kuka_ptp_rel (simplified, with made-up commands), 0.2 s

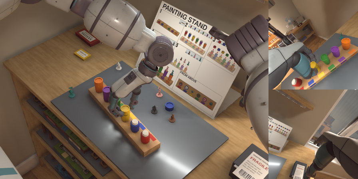R joints 106 55 -91 115 54 -74 72, 705 -207 401, 12 1 -99, 99 -10 12, 119, tips 21 -14 152, 30 130 154, 6 130 155. L joints 98 32 -117 89 115 -91 -142, 568 180 99, 0 0 -100, 98 -21 0, 26, tips 22 -34 153, 35 -80 154, 8 -81 153. Torso joints 560. Camera 55 -473 997, 46 55 -70, 76 -64 0

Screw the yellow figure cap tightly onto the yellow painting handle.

R: PTP_REL {A1 -0.06, A2 -0.02, A3 -0.04, A4 -0.04, A5 -0.02, A6 0.03, A7 0.01}
L: PTP_REL {A1 -0.13, A2 0.13, A3 0.19, A4 -0.10, A5 0.34, A6 0.23, A7 0.77}
L: GRIP(26.4)
L: SET_thumb({thumb_x -0.1, thumb_y 1.3, thumb_z -0.7})
L: SET_index({index_x 0.4, index_y -1.1, index_z 0.4})
L: SET_middle({middle_x -0.1, middle_y -1.5, middle_z 0.3})
